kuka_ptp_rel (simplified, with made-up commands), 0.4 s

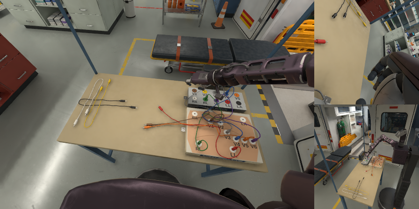R joints 107 36 -143 94 -13 7 87, 554 -116 1012, 31 -1 -95, 28 96 8, 21, tips 14 16 91, 14 62 92, 6 36 62, -8 33 55, -18 33 50. Torso joints 783. Base. Head 8 57. Camera 120 7 1490, 54 8 -84, 14 -99 0

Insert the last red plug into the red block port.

PTP_REL {A1 -17.90, A2 -2.59, A3 16.84, A4 4.84, A5 3.25, A6 -26.11, A7 17.13}
SET_torso({t1 -1.7})
